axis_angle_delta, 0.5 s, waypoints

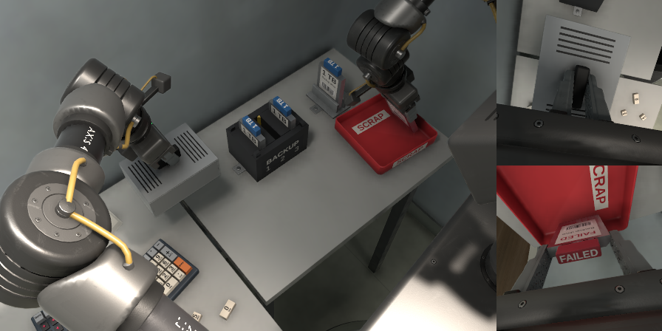R 385 -397 101, -10 -41 -90, 97 -25 0, 76. L 581 79 232, -5 -33 -94, -99 15 0, 15. Camera 102 324 968, 40 -37 -84, -72 -69 -5

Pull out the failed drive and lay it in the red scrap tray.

right position: 0.9 3.3 -3.2; rotation: 0.98 -0.22 0.02 10.7; gripper: 7.1
left position: 0.1 0.0 0.0; gripper: 0.0
